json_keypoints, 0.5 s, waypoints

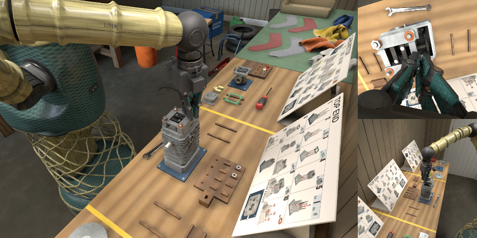R 723 -190 234, 0 0 -100, 70 71 0, 6. Base. Camera 877 -678 655, -27 70 -66, 94 33 -4
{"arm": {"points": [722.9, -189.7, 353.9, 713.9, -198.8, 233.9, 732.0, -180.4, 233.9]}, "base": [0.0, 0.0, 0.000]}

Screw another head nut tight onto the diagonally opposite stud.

{"arm": {"points": [722.5, -189.4, 354.6, 714.3, -194.5, 234.6, 731.2, -183.8, 234.7]}, "base": [0.0, 0.1, 0.000]}
